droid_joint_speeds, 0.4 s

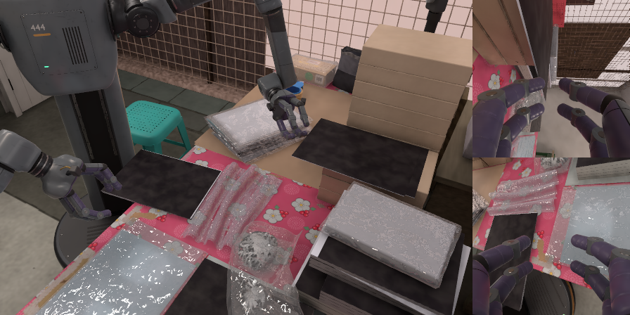R joints 13 27 -27 114 -118 85 -105, 472 54 162, 2 64 -77, 83 -44 -34, 59, tips 22 -40 176, 22 39 176, -22 39 175, -22 -39 176. L joints -9 114 -83 97 -86 -88 17, 342 666 192, 100 3 -7, 7 0 100, 19, tips 22 19 176, 22 -19 175, -22 -20 176, -22 19 176. Torso joints 602. Camera 1267 200 905, -75 21 -63, 27 96 0

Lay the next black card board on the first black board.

[0.00, 0.00, 0.00, 0.00, 0.00, 0.00, 0.00, 0.60, 0.000, 0.000, 0.000, 0.000, 0.000, 0.000, 0.000, 0.000, 0.000, 0.000, 0.000, 0.000, 0.03, -0.07, 0.17, -0.26, -0.02, 0.21, 0.18, 0.87, 0.000, 0.000, 0.000, 0.000, 0.000, 0.000, 0.000, 0.000, 0.000, 0.000, 0.000, 0.000, 0.000]
